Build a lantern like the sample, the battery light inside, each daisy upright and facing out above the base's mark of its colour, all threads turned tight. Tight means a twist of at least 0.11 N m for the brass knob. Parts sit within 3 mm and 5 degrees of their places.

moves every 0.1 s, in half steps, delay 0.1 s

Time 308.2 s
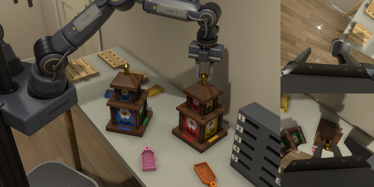C534 R549656504500600500598500479033e477588533 L339641678500600500582500443110e309560609

R498500499501460498500
hold
hold
hold
hold
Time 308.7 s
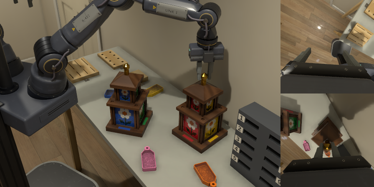C534 R549656504500600500600500504025e476587532 L339641678500600500582500443110e309560609

R498496499500504500500
R498498499500524500500
R498498499500548500500
R496498498500580500500
R496498498500604500500e505512521
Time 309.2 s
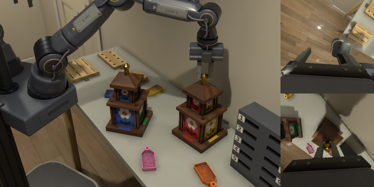C534 R549656504500600500598500481025e477588533 L339641678500600500582500443110e309560609

R498498499500618500500
R497498501500620500500
R498498499500620500500
R496500498500620500500e508516520
R498500499500620500500
